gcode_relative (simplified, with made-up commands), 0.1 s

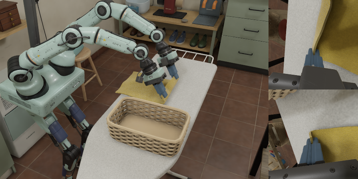R 594 29 922, 53 -5 -85, -85 0 -53, 3. L 595 197 922, 52 -17 -84, -85 0 -53, 3. Camera 900 -891 1632, -36 73 -58, 90 43 -2

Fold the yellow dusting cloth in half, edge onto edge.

T1 G91 G1 X0.0 Y0.0 Z0.0 A0.0 B0.0 C0.0 S0.0
T2 G91 G1 X0.0 Y0.0 Z0.0 A0.0 B0.0 C0.0 S0.0
